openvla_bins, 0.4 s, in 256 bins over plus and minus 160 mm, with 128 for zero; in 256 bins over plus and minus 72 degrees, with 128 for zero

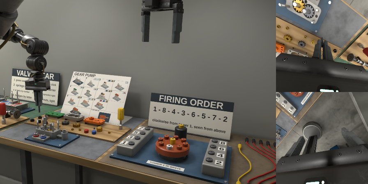R 59 -147 665, -3 98 22, 61 19 -77, 110. L -509 59 1248, -3 98 22, -99 -6 13, 7. Camera 484, 3 -98 -22

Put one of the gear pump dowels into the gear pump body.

128 128 128 128 128 128 255 144 149 93 127 148 132 0
